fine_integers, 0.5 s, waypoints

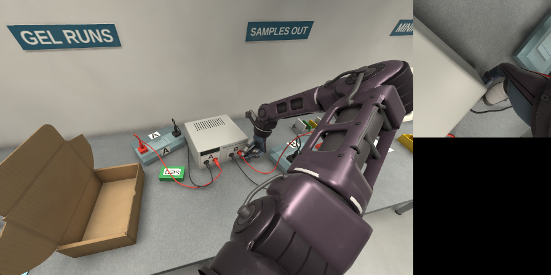R 252 -494 42, 31 68 -67, -37 -56 -74, 8, tips 11 27 105, 20 48 105, 5 46 105, -8 35 51, -18 34 46. Base. Head -50 40. Camera 104 -69 501, 49 -58 -65, -77 -64 0
25171,-49395,4208,-22263,6047,-1671,761,1085,2671,10490,2004,4834,10509,486,4551,10472,-794,3480,5079,-1804,3379,4609,0,0,0,-8757,7046

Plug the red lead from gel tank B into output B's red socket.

25136,-49377,4184,-22264,6049,-1665,2807,1203,1911,10425,2023,5875,10511,483,5865,10472,-892,3470,5519,-1825,3372,4907,9,-18,5,-8761,7046
